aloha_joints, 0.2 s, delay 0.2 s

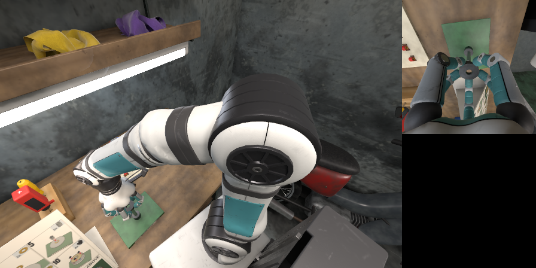R joints -37 -5 133 0 52 -94, 342 212 134, 0 0 -100, -66 75 0, 36, tips 0 -25 146, 24 -8 146, 15 22 146, -16 21 146, -24 -8 146. Torso joints 632. Base. Camera 5 138 730, 56 -43 -71, -61 -79 0
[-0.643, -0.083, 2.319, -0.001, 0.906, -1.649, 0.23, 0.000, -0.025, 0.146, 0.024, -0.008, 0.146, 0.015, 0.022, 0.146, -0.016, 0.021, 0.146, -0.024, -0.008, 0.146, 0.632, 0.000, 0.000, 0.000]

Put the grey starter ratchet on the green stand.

[-0.642, -0.042, 2.341, -0.001, 0.843, -1.650, 0.13, 0.000, -0.010, 0.139, 0.004, 0.000, 0.135, 0.001, 0.003, 0.134, -0.001, 0.003, 0.134, -0.004, -0.001, 0.135, 0.632, 0.000, 0.000, 0.000]
